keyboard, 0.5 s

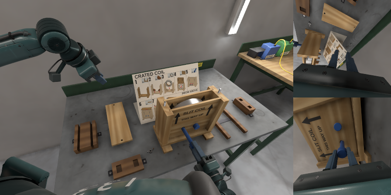R 210 575 292, -31 -1 95, -1 100 1, 28. L -172 297 420, 23 88 42, -53 -25 81, 24. Base. Head 19 43. Camera 682, 0 69 73, 100 0 0

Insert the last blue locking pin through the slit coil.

R> a3 r1 w7 x27
